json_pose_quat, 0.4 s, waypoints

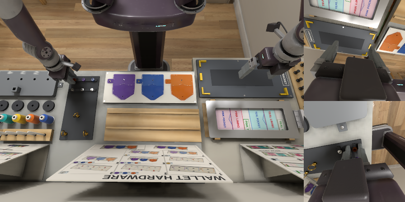R 327 -334 29, -1 0 -100, -100 0 1, 24. L 378 411 177, 0 0 -100, 0 -100 0, 94. Base. Camera 654 41 682, -32 -1 -95, -1 100 0
{"right": {"position": [0.327, -0.334, 0.029], "rotation": [0.001, 0.708, -0.706, -0.004], "gripper": 0.024}, "left": {"position": [0.378, 0.411, 0.177], "rotation": [0.001, 1.000, 0.000, -0.001], "gripper": 0.094}, "base": [0.000, 0.000, 0.000]}

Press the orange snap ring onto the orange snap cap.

{"right": {"position": [0.327, -0.334, 0.027], "rotation": [-0.001, 0.708, -0.706, -0.002]}}
